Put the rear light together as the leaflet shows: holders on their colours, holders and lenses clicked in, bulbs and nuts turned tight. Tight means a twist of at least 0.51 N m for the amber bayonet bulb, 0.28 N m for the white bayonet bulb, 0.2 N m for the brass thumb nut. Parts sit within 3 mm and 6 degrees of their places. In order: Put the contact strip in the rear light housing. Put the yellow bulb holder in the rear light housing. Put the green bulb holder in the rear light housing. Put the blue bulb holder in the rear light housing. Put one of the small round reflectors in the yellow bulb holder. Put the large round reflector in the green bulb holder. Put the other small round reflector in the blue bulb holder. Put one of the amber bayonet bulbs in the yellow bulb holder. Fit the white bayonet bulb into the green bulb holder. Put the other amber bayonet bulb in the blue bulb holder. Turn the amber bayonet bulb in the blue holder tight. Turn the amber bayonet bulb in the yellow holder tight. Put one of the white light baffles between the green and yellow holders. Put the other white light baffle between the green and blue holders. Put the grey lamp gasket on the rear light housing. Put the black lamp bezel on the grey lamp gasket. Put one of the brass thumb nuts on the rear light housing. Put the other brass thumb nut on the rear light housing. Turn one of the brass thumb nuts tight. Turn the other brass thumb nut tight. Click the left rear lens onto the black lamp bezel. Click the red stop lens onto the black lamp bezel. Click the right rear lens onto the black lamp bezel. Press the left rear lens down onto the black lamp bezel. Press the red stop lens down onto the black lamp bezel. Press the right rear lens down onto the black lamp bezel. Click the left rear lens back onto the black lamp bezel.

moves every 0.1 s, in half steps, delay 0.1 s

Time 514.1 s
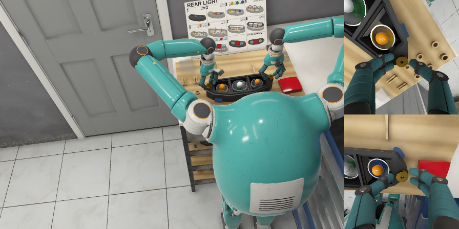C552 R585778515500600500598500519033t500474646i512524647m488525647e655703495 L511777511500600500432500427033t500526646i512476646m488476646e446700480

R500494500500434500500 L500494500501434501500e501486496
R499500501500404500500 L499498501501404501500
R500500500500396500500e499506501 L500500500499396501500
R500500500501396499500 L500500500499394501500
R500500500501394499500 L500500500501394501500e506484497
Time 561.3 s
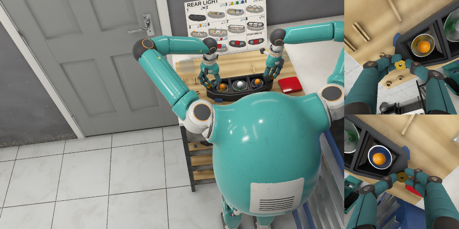C552 R586779515500600500577500564013t500483644i512514646m488513646e657710496 L513778512499600500586501449011t500515644i512492643m488482646e451692481

hold
Lt500485493i500506498m500516494
Lt500499500i500501500m500501500
Lt500501500i500499500m500499500
Lt500502500i500497500m500498500
L500500497499500499500t500503500i500496500m500497500
Lt500508500i500488501m500493500
Lt500509501i500484502m500492500
Ri500475487m500479490 L499500499t500506501i500483502m500495500
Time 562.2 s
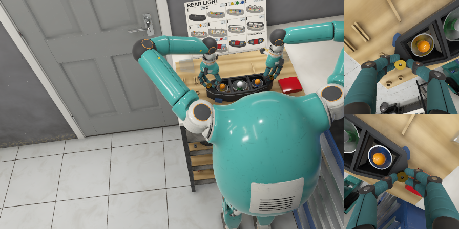C552 R586779515500600500577500564013t500483644i512514646m488513646e657710496 L513778512500600500586500449021t500520645i512487644m488478647e451692481

Li500491502m500499500
Lt500501500i500498501
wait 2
L500500500
L499500499
hold
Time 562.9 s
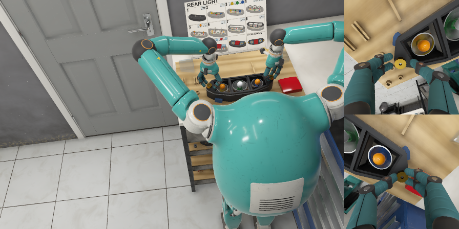C552 R586779515500600500577500564013t500484644i512514646m488513646e657710496 L513778512500600500586500449036t500527645i512474647m488474647e451692481

L499500499
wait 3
Lt500492500i500508500m500509500
Lt500489500i500512500m500512500
Lt500489500i500512500m500513500
Lt500497499i500503499m500503499
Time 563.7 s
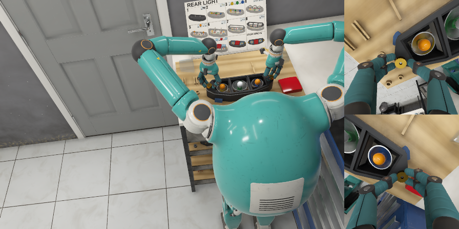C552 R586779515500600500577500564013t500484644i512514646m488513646e657710496 L512778511500600500586500449021t500519645i512481647m488482647e450692481

Lt500488495i500510496m500510496
Lt500475487i500519491m500519491
Lt500469482i500524489m500526487
hold
Lt500470483i500523489m500526488
hold
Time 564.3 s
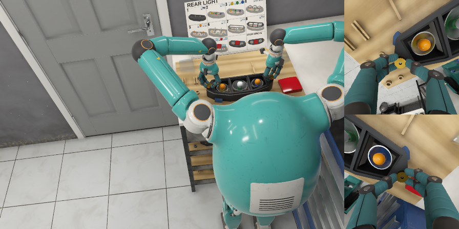C552 R586779515500600500577500564013t500484644i512514646m488513646e657710496 L512778511500600500586500449014t500515644i512485645m488484646e450693481

Li500524489
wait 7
L500498500500506500500
L500498500500510500500
L500500500500508500500
hold
hold
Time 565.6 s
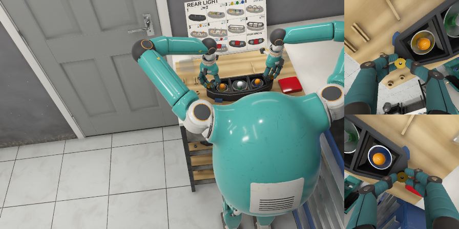C552 R586779515500600500577500564013t500484644i512514646m488513646e657710496 L512778511500600500583500445014t500515644i512485645m488484646e450693481

hold
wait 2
L500498500500506500500
L500498500500510500500
L500500500500508500500
hold
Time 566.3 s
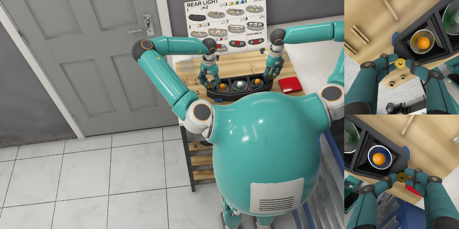C552 R586779515500600500577500564013t500484644i512514646m488513646e657710496 L512778511499600500581500441014t500515644i512485645m488484646e450693481

hold
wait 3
L500498500499506499500
L501498499499512499500
hold
hold
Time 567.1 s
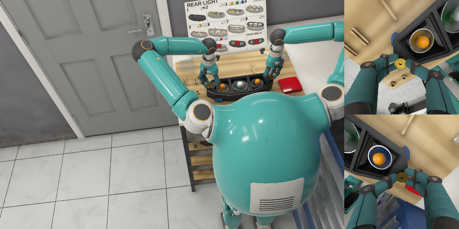C552 R586779515500600500577500564013t500484644i512514646m488513646e657710496 L512778511500600499578500437014t500515644i512485645m488484646e450693481

hold
hold
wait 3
L500498500501508499500
L500498500501512499500
L500498497500510500500
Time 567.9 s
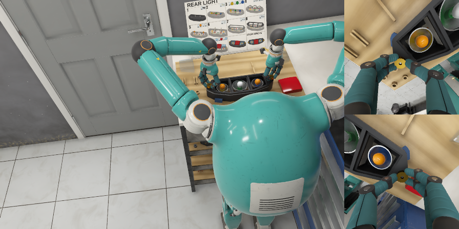C552 R586779515500600500577500564013t500484644i512514646m488513646e657710496 L513778511500600500575500434013t500515644i512486645m488484646e450693481

hold
hold
L500498500
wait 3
Ri500474486m500480491
hold
hold
Rt500516493i500486494m500489496 Lt500485494i500512496m500514495
Rt500501500i500500501m500499500 Lt500499500i500501500m500501500
Rt500499500i500501500m500501500 Lt500501500i500499500m500499500
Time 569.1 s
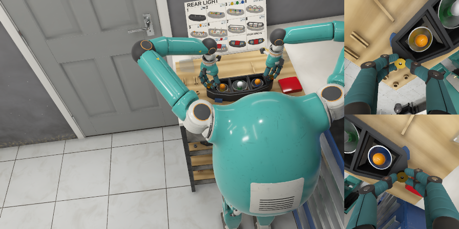C552 R586779515500600500577500564014t500483644i512514646m488513646e657710496 L513778511500600500574500432014t500516644i512486646m488484646e450694481

Rt500498500i500503500m500503500 Lt500502500i500498500m500497500
Rt500498499i500504499m500504499 Lt500503499i500497499m500497499
Rt500493500i500509500m500510500 Lt500507500i500492500m500493500
Rt500491500i500509500m500510500 Lt500508500i500490500m500492499
Rt500494501i500507501 Lt500506501i500493501m500494500
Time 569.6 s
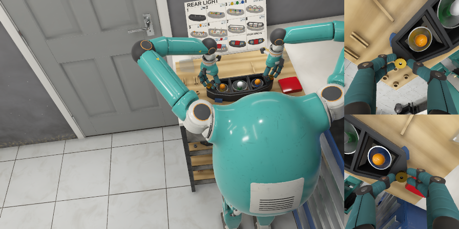C552 R586779516500600500578500563027t500476645i512521646m488521646e657710496 L513778511500600500573500432026t500522644i512479646m488478646e450693481

Rt500498500 Lm500498500
Rt500501500 Lt500502501
Rt500501500
Rm500500501
R499494499 L500492500
R500480500 L500478500
R500470500 L500470500
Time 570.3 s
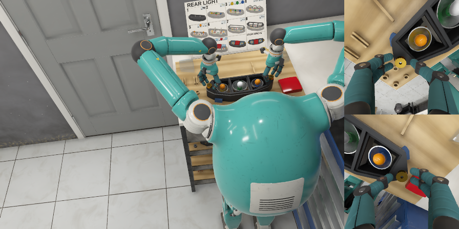C552 R586778515500600500578500563036t500473645i512526647m488526647e657710496 L513777511500600500573500432036t500527646i512474647m488474646e450693481

R500466500 L500468500
R500474500 L500476500
L500488500
hold
hold
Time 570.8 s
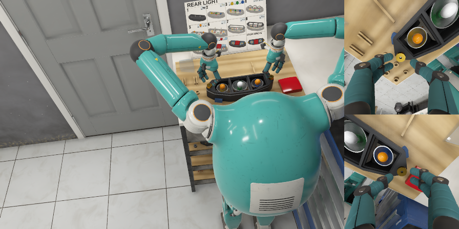C552 R586772515500600500578500563036t500473645i512526647m488526647e657707495 L513771511500600500573500432036t500527646i512474647m488474646e449691479

hold
hold
L499500501
Le506494500
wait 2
L500502500
R503498500 L500502503t500504500i500496500m500496500
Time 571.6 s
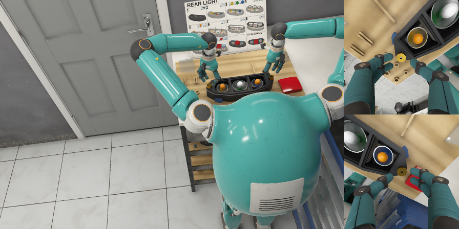C552 R586772515500600500578500563036t500473645i512526647m488526647e657707495 L512771511500600500573500432036t500527646i512474647m488474646e450690478

R517494502 L493502513500506500500t500513500i500487500m500487500
R537488504 L485504527500512500500t500520500i500479500m500479500
R560480506 L479508543500516500500t500525500i500474500m500474500
R577476509 L475510553500520500500t500519500
R584472510 L471512558500524500500
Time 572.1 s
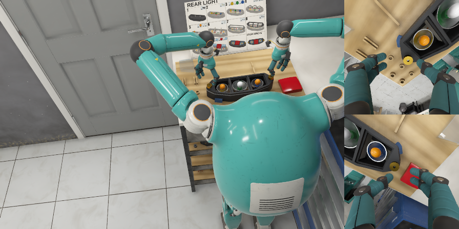C552 R594770516500600500578500563036t500473645i512526647m488526647e663706491 L509772517500600500568500427073t500546646i512455647m488456647e449692479

R587472510 L468512563500526500500
R589470510e546486442 L468512566501528499500m500498500e506518514
R589470510e541486442 L467512568501528499500i500499500e510516515
R584472510e534488447 L465512566500528500500
R580476509e528496452 L465512566500528500500
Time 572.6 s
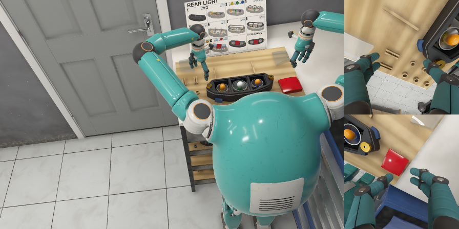C552 R618762519499600500578501563036t500473645i512526647m488526647e677703475 L501775534500600500548500412095t500557646i512445647m488444647e450698483

R560494506e519500468 L467514568500528500500
R537508504e509504481 L467510570503528500500
R514510502500500497500 L467514565501528499500
R504502501 L468512563501526499500
L471516558501524501500
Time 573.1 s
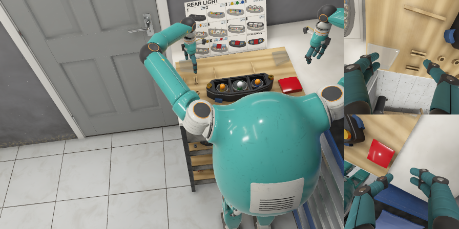C552 R631760520500600499578501563036t500473645i512526647m488526647e682703467 L491778553500600499523499403096t500557646i512444647m488444647e455705489

L476518549501520501500
L484524534501514501500
L491528519501508501500
L496518507
L499506501
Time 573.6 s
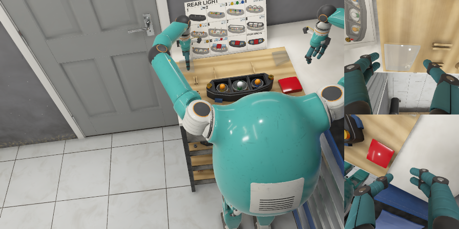C552 R631760520500600499578500563036t500473645i512526647m488526647e682703467 L486784564500600499507499400096t500557646i512444647m488444647e462713495

hold
hold
hold
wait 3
L496514502501500499500
L492526500503500500500
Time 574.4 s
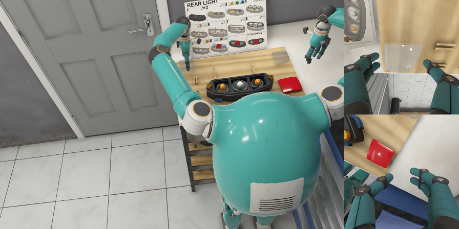C552 R631760520500600499578500563036t500473645i512526647m488526647e682703467 L485785564499600500507500400096t500557646i512444647m488444647e462714495

L493530499
L499524499
L500516500
hold
hold
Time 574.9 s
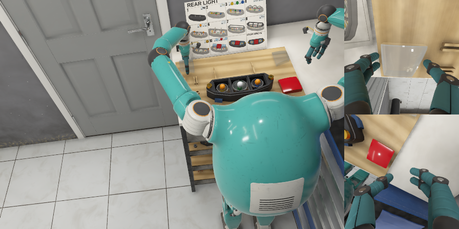C552 R631760520500600499578500563036t500473645i512526647m488526647e682703467 L484791564499600501507501400096t500557646i512444647m488444647e461717495

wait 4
Lt500491500i500508500m500508500
Lt500488500i500512500m500512500
Li500512500m500512500
Lt500494500i500505500m500505500
Lt500507500i500501500m500501500
